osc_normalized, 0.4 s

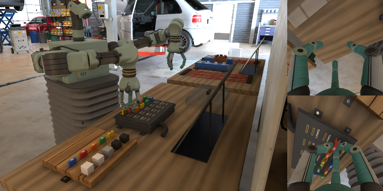R 471 -37 947, 0 0 -100, -98 -21 0, 2, tips 0 -13 144, 7 5 144, -2 5 145. L 360 441 1041, 0 0 -100, 24 -97 0, 71, tips 0 43 146, 37 -22 146, -37 -22 146. Base. Camera 1135 -645 1334, -65 68 -34, 72 69 -1

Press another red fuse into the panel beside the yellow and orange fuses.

[-0.005, 0.003, -0.056, 0.000, 0.000, -0.035, 0.32, 0.000, 0.000, 0.000, 0.000, 0.000, 0.000, 0.000, 0.000, 0.000, 0.000, 0.000, 0.000, 0.000, 0.000, 0.000, 0.00, 0.000, 0.000, 0.000, 0.000, 0.000, 0.000, 0.000, 0.000, 0.000, 0.000, 0.000, 0.000]
